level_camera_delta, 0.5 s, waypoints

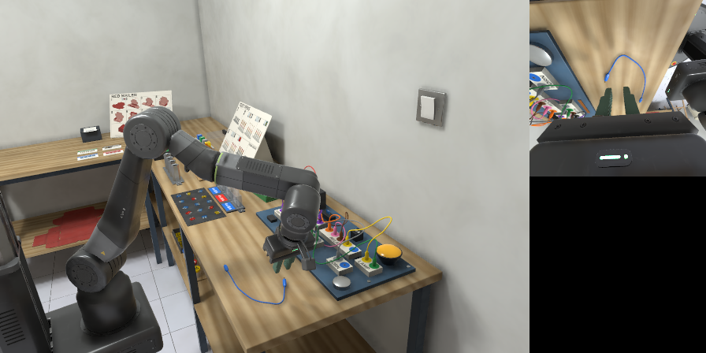R 8 577 809, -20 90 39, -90 -1 -44, 20. Base. Camera 1483, -2 38 92, 100 6 0

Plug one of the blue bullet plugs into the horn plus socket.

R504533509538541510500 B500500500
